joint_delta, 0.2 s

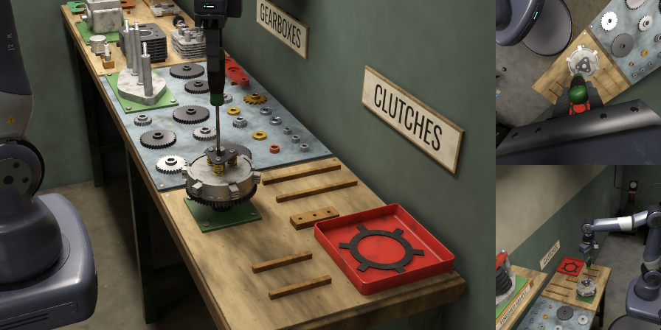R joints -13 12 84 0 84 -140, 429 83 317, -1 -1 -100, 46 89 -1, 31. Torso joints 478. Base. Camera 83 -880 715, 33 79 -51, 92 -39 0

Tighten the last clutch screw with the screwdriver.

R499503508500489501490
